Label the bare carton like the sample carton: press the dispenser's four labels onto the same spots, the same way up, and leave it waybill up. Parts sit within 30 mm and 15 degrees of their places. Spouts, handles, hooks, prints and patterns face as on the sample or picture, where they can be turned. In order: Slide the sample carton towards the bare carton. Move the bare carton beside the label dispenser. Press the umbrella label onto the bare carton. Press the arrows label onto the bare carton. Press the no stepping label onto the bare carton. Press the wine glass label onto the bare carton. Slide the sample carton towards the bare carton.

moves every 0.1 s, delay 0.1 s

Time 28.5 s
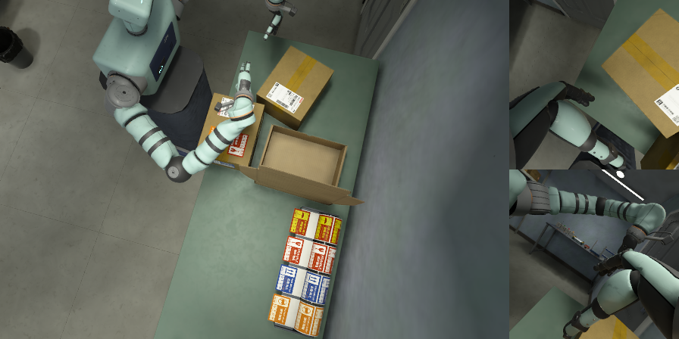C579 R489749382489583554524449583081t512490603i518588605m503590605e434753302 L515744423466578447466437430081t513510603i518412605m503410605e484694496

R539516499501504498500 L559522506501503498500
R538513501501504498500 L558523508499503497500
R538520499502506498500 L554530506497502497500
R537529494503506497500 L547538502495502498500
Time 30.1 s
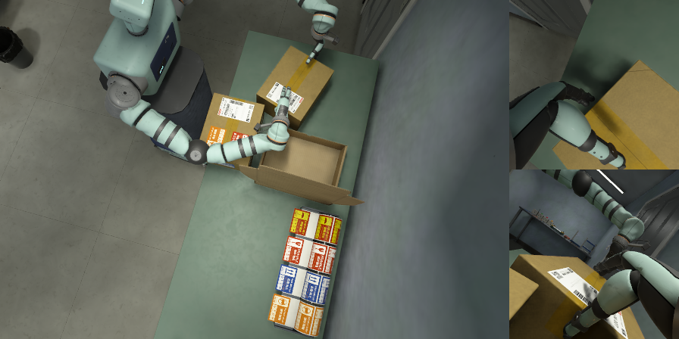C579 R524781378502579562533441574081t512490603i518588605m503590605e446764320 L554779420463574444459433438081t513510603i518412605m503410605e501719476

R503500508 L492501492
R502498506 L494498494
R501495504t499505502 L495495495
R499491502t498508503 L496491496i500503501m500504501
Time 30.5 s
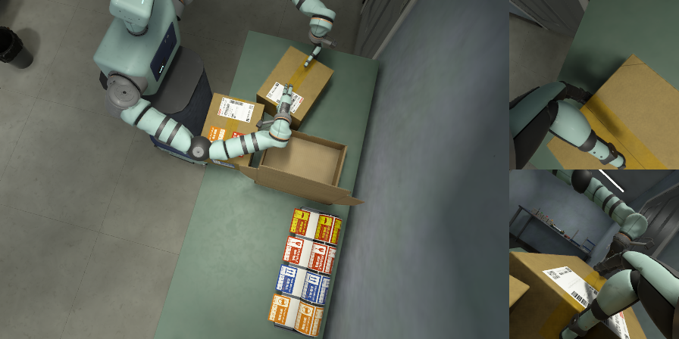C579 R526781380502579561533442574081t514483601i518588605m503590605e448763323 L553780418464575444459434438081t513510603i518408603m503407604e501719475

R497479502t497510504 L495480498m500506502
R495470503t497512504 L493471500i500505502m500507502
R494477503t497514505 L493477500i499505502m500507502
Rt497515505 Li499505502m500508501
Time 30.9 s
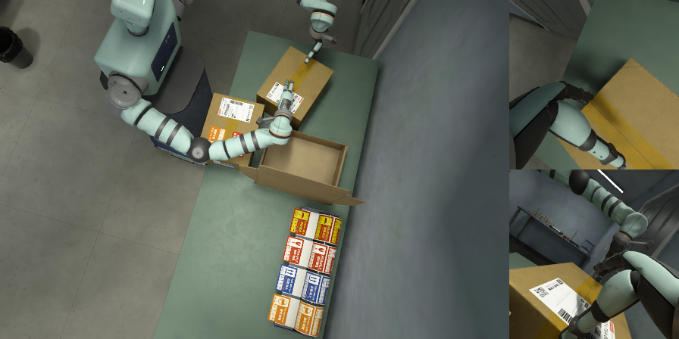C579 R525773381502579561533442574081t513487602i518588605m503590605e448761322 L552772418464575444459433438081t513511603i518411604m503408605e500715476

Rt500502501 Li500499500m500502500
R500499500t501496499 Lm500498499
hold
Rt501496499
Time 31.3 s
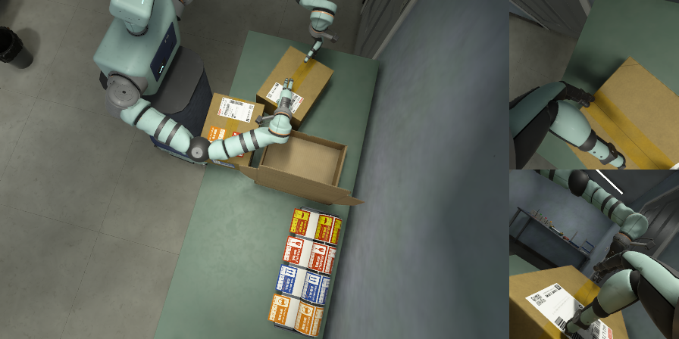C579 R525772381502579561533441574081t512492604i518588605m503590605e448760322 L551771418463574444459433438081t513510603i518413605m503412605e499714476

Lm500499500
hold
hold
hold
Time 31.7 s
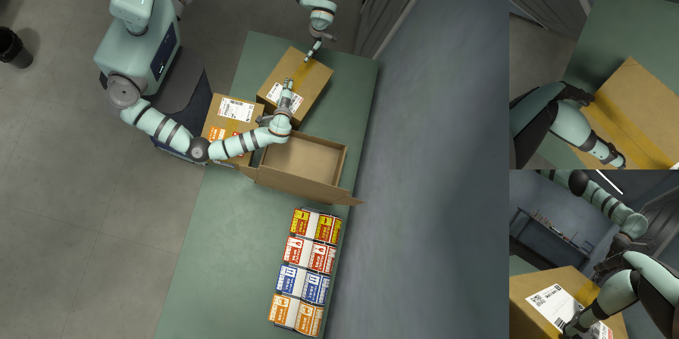C579 R525772381502579561533441574081t513489603i518588605m503590605e448760322 L551771418463574444459433438081t513510603i518413605m503410605e499714476

R495499491 L505499506
R492501483 L510501511
R492508486 L507508510
R494516493 L503516506
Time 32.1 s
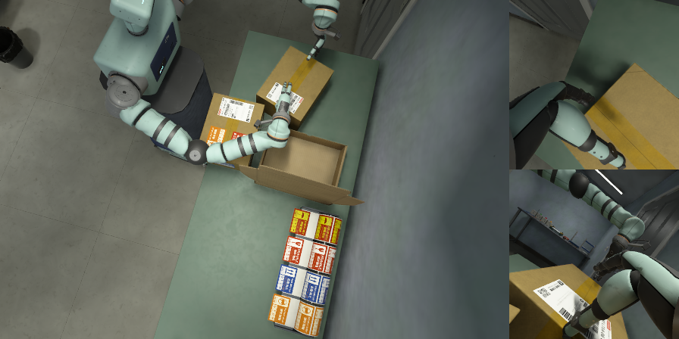C579 R523773377503579561533441574081t513489603i518588605m503590605e446760319 L554772421463574444459433438081t513510603i518413605m503410605e500715476

R498520499 L499520501
R501519504 L496519496
R503512508 L493512493
R505504511 L491504491
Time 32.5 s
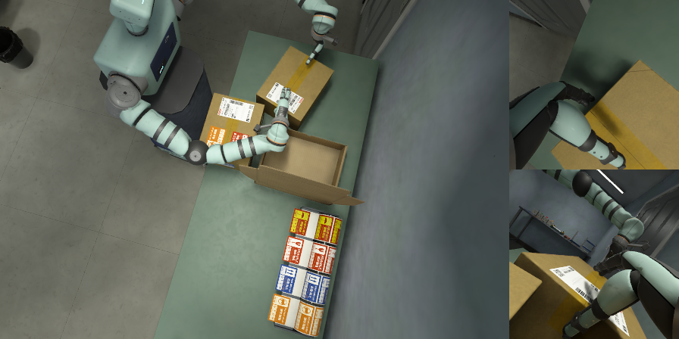C579 R524782377502579562533441574081t513489603i518588605m503590605e445764320 L554781420463574444459433438081t513510603i518413605m503410605e501719476

R504499510 L491500491
R503498508 L492499492i500499500
R501499505t499506502 L494499493
Rt497509503 Li500504501m500505501
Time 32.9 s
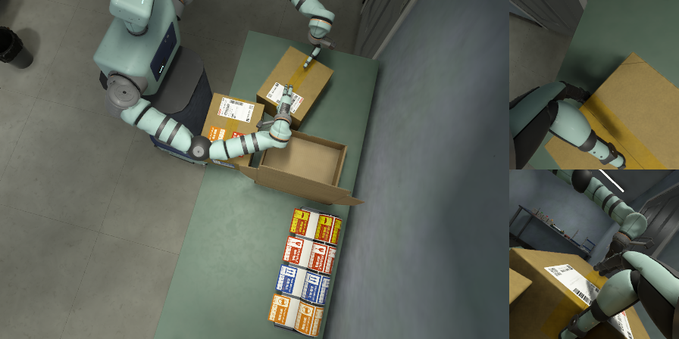C579 R526782380502579561533442574081t515482600i518588605m503590605e448764324 L552781418464575444459434438081t513510603i518407603m504406604e501719476

R499499502t497511504 Li500506502m500506502
Rt497512504 Lm500507502
Rt496514505 Li500507503m500508502
Rt496515505 Li500508503m500509502
Rt495516505 Li500509503m500510503
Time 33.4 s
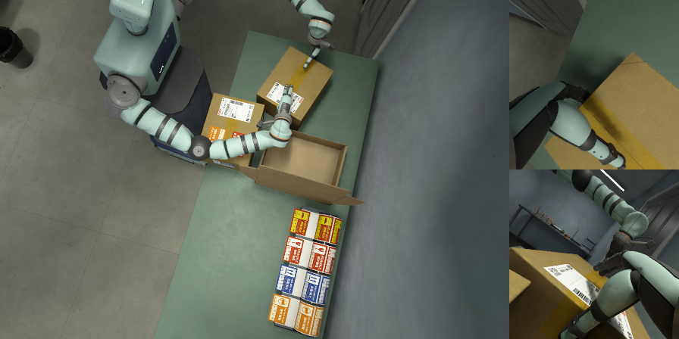C579 R526782380502579561533442574081t515483601i518588605m503590605e448763324 L552781417464575445459434437081t513511603i518407602m504406604e501719475

Rt497512504i500497501m500497500 Lt500493501i500506502m500507502
R499499503t498507503i500491501m500492500 Lt500492502i500506502
Rt498506502i500490500m500488500 L495499495t500490502i500508503
R499499503t498514504i500499500m500501500 Lt500493502
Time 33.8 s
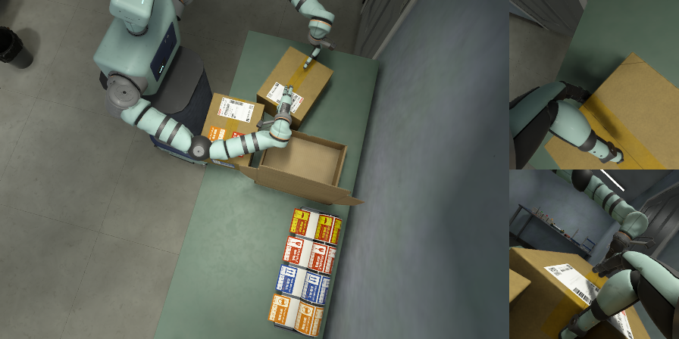C579 R526782380502579561533442574081t515483601i518581607m503584605e448763324 L552781417464575445459434437081t513504605i518408603m503406604e501719475

R499499503t498515505m500505500
hold
R499498504
L495499496
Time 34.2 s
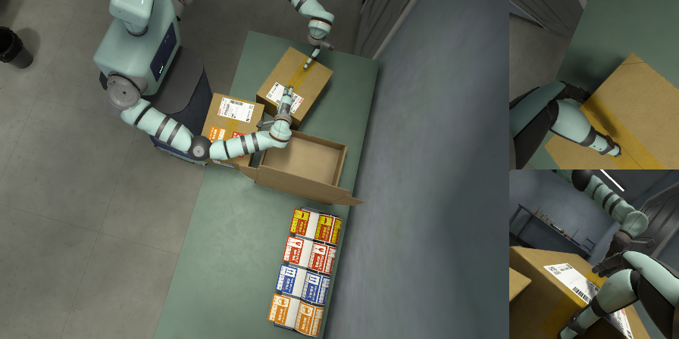C579 R526783380502579561533442574081t517482600i518583606m503587605e448763324 L552781417464575445459434437079t513499606i518408603m503406604e501719475

R500497505 L496498496
R500495505 L496496496
R499493505 L496494496
R498490504 L495491497
R497489503 L495489497
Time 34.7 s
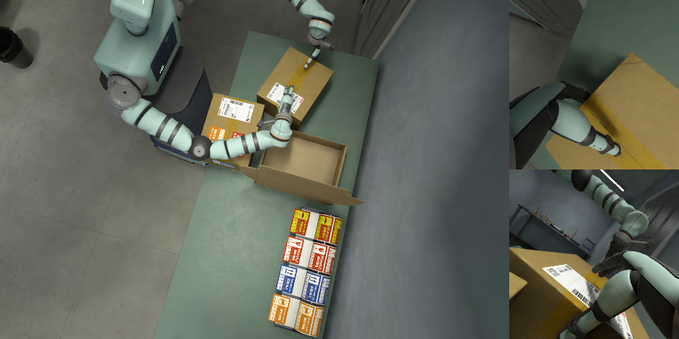C579 R527782380502579561533442574081t516481600i518583606m503587605e448763324 L552781417464575445459434437079t513499606i518407603m503406604e501719475

R497491503
hold
L495497496
hold
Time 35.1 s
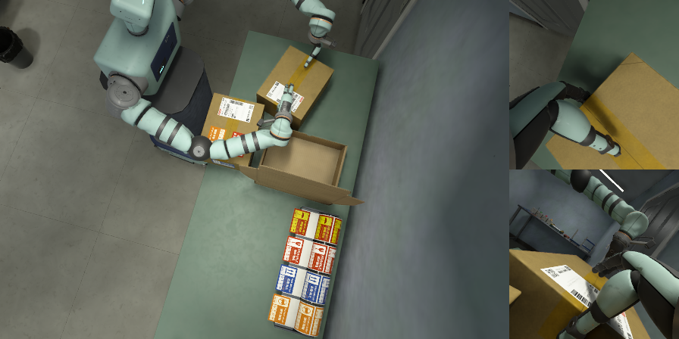C579 R526780381502579561533442574081t516480600i518583606m503587605e448762323 L552778417464575445459434437079t513499606i518407603m503406604e501718475

hold
hold
hold
hold
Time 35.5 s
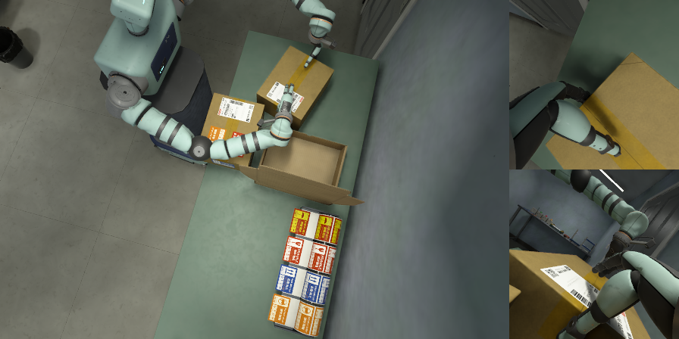C579 R527780381502579561533442574081t516480600i518583606m503587605e448762323 L552779417464575445459434437080t513499606i518407603m503405604e501718475

hold
hold
hold
hold
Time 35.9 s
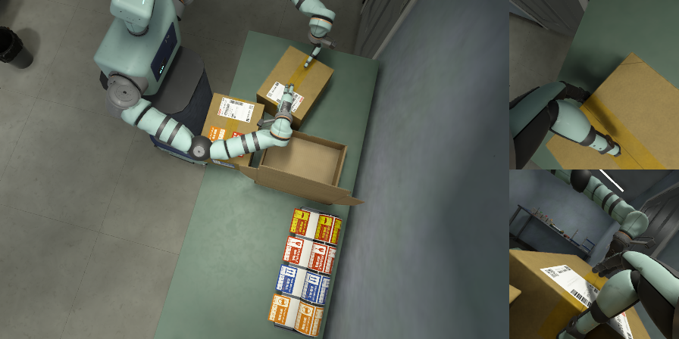C579 R526780381502579561533442574081t516480600i518583606m503587605e448762323 L552778417464575445459434437080t513499606i518407603m503406604e501718475

hold
hold
hold
hold
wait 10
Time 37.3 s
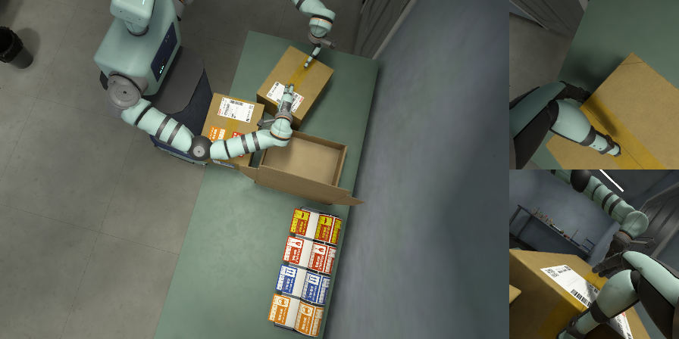C579 R526780381502579561533442574081t516480600i518583606m503587605e448762323 L552779417464575445459434437080t513499606i518407603m503405604e501718475

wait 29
Rt497514505
Rt497517505
hold
hold
hold
hold
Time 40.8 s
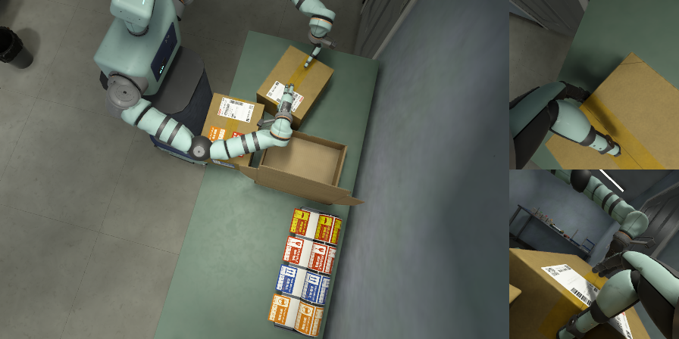C579 R526780380502579561533442574081t517483601i518583606m503587605e448762323 L552779417464575445459434437080t513499606i518406602m503405604e501718475

L495497496
hold
hold
Rt496514503
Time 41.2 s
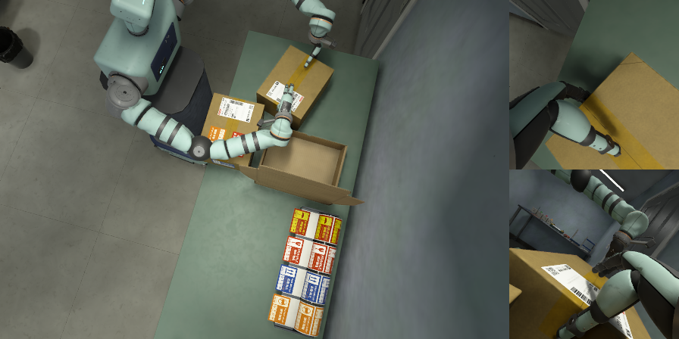C579 R526780380502579561533442574081t518484601i518583606m503587605e448762323 L552779417464575445459434437080t513499606i518406602m504405604e501718475

hold
hold
L495497496499500501500
hold
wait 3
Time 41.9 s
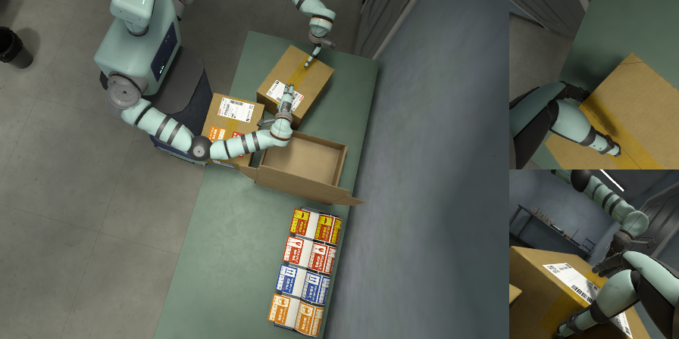C579 R526780380502579561533442574081t519487602i518583606m503587605e448762323 L552779417464575445459434437081t513499606i518406602m504404604e501718475

hold
hold
hold
hold
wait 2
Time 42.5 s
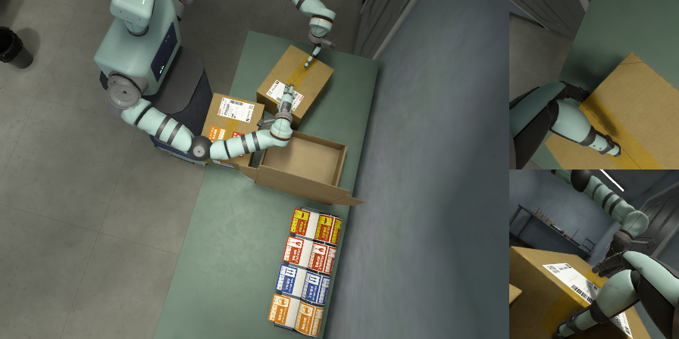C579 R526780380502579561533442574081t519487602i518583606m503587605e448762323 L552779417464575445459434437081t513499606i518406602m504404604e501718475

hold
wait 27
R499496505 L494497494
R500496506 L493497493
R500494506 L493496493
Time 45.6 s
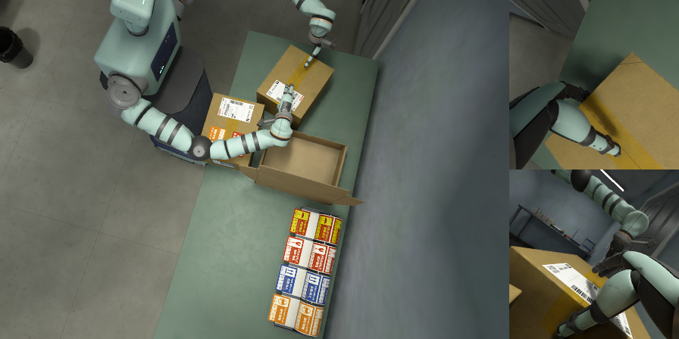C579 R526780381502579561533442574081t519486602i518583606m503587605e448762324 L552779417464575445459434437081t513499606i518405602m504403603e501718475

R499493506 L493495493
R499494506 L493495493
Li499512505
hold
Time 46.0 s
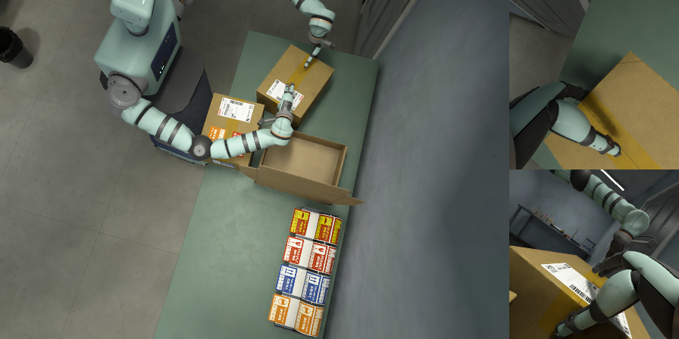C579 R527779381502580560534443575081t521486602i518583606m503587605e449761324 L552778417464576445459435436081t513499606i518403601m504401603e500717475

hold
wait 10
R498492505 L493493494
R498487505 L493488494
R497482506e503498505 L492483495i500512505
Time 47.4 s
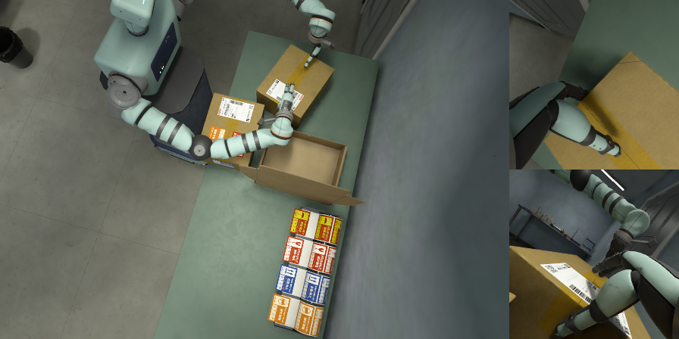C579 R527779381502580560534443575081t521485602i518583606m503587605e449761324 L552777417464576445459435436081t513499606i518403601m504401603e500717475

R496476507 L491477496
R494465508 L489465497
R493455508 L488455498498501501500
R492451509502500499500 L487452498
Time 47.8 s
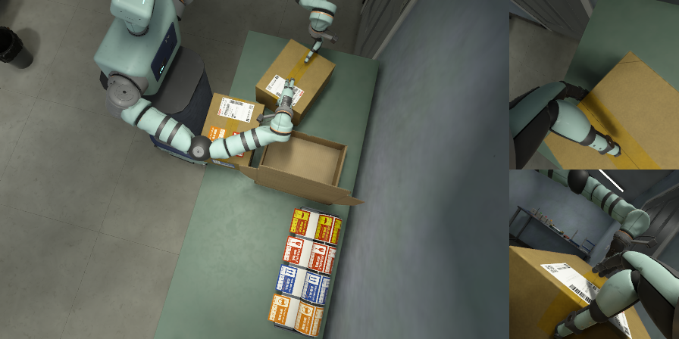C579 R526769382502580560534443575081t521485602i518583606m503587605e449758322 L551768417464576445459435436081t513499606i518403601m504401603e499712476

R491452508 L486452498
R486457508 L481457498
R481463507502499499500 L475464498498500502500
R474471506502498499500 L466471498498499502500e488482513
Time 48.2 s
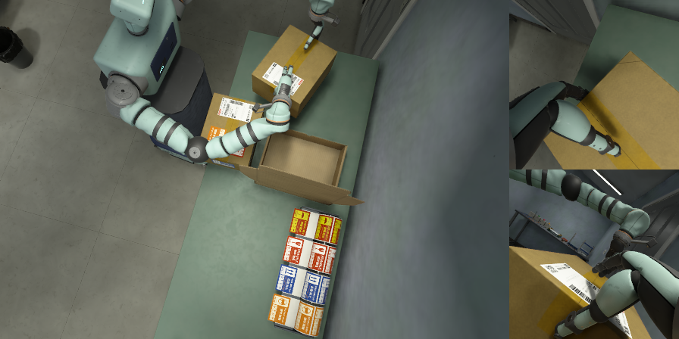C579 R522750384502580561534443574081t521485602i518583606m503587605e449750318 L547749419465576445458435436081t513499606i518403601m504401603e495702478

R468477506501497499500 L459477498498498501500
R462483505501496498500 L452484498498497501500
R457489505502496499500 L447489499498497502500
R455492505502495499500e484513485 L445491498498497502500
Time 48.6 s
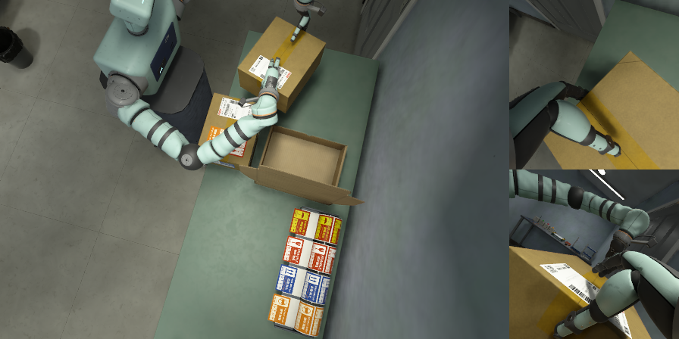C579 R508741384500580560531443576081t521485602i518583606m503587605e443749311 L532740420467576444461435435081t513499606i518402600m504400602e488695487

R455493504502495499500 L445492498498497502500
R456493504502495499500 L445492499498497502500
R456492504502495499500 L446492499498497502500
R457493505502496500500 L447493499498497502500
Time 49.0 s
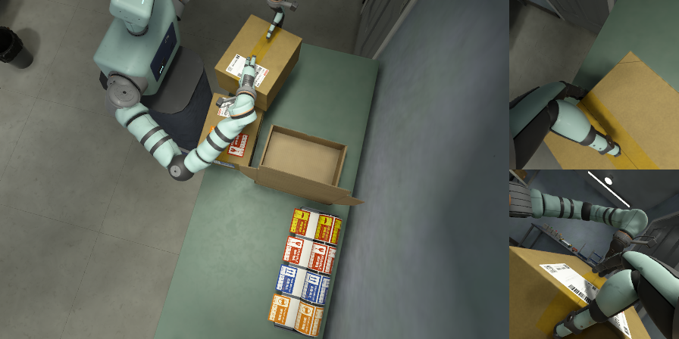C579 R489739384497580561526442577081t522485601i518583606m503587605e434752302 L510738421471576442464435433081t513499606i518402600m504400602e482693498

R460494505501496500500 L452493499499497502500e491495509
R471495504501496499500 L463494498
R482497504 L476496497498499502500
R492498504 L487498497
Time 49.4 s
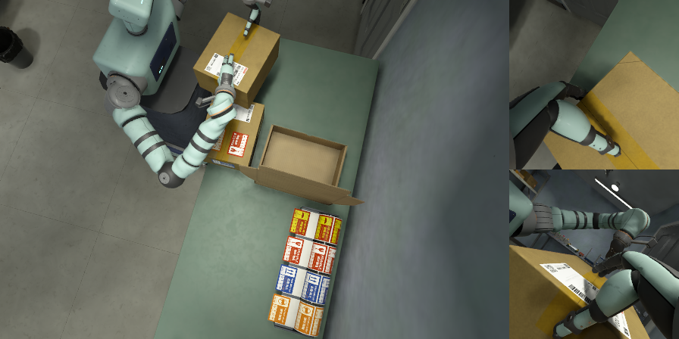C579 R472737384494580560523443579081t522484601i518583606m503587605e427753297 L492736422473576441468435431081t513499606i518402600m504400602e478691503

hold
hold
hold
hold
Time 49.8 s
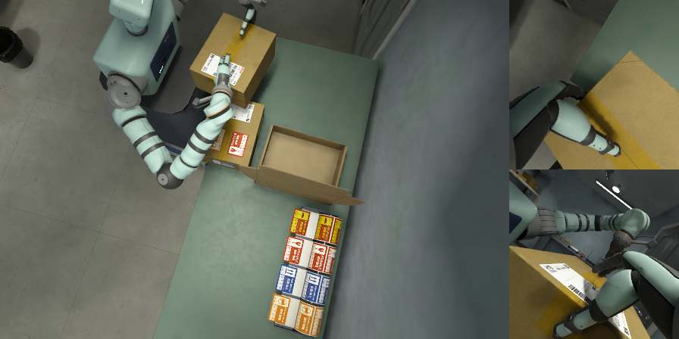C579 R470737384493580560522443579081t522484601i518583606m503587605e426753296 L490736422473576440469434431081t513499606i518402600m504400602e477692504

hold
hold
hold
hold
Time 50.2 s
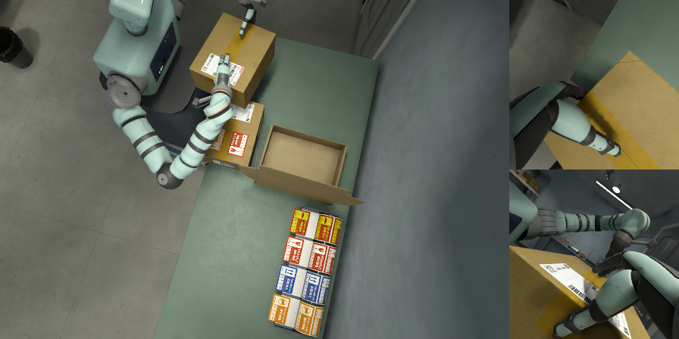C579 R470737384493580560522442579081t522484601i518583606m503587605e426753296 L490736422473576440469434431081t513499606i518402600m504400602e477692504

hold
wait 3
B500499500
B500498501
B500496501
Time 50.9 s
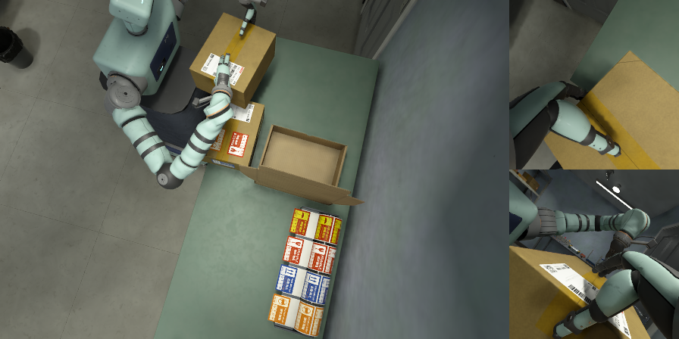C579 R470737384493580560522443579081t522484601i518583606m503587605e426753296 L490736422473575440469434431081t513499606i518402600m504400602e477692504

B500494501
B500493502
B500493503
B500492503
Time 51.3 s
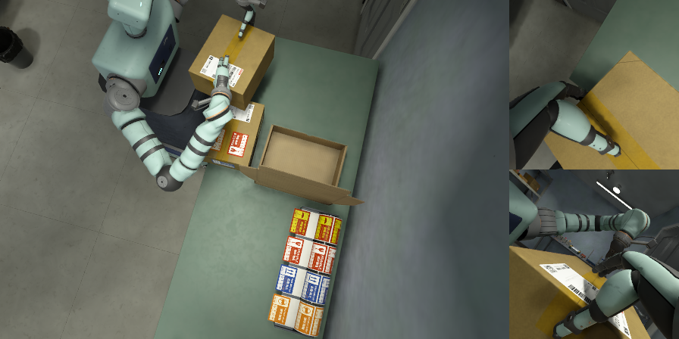C579 R469737382492580560522442579081t522484601i518583606m503587605e426753294 L489736420473576440469434431081t513499606i518402600m504400602e476692502

B500490502
B500490502
B500490503
B500490503
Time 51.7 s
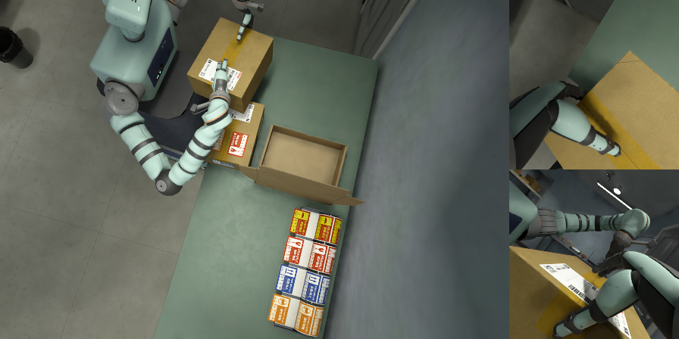C579 R468737379492580560521442579081t522484601i518583606m503587605e425753291 L487736417473576440470434431081t513499606i518402600m504400602e474692499

B500491503
B500491503
B500492502
B500493502
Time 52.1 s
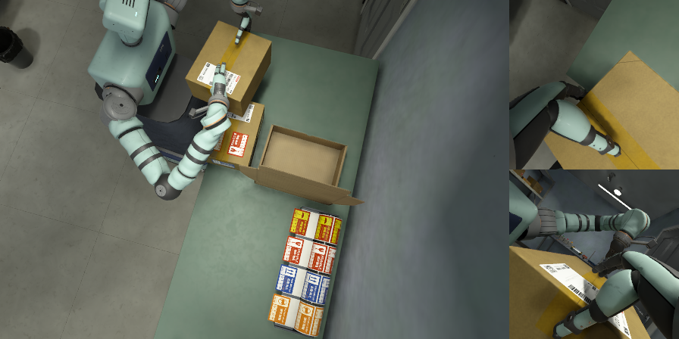C579 R467737376491580560520443579081t522484601i518583606m503587605e425753287 L486736414474575440470434431081t513499606i518402600m504400602e472692496

B500495502
B500496501
hold
hold
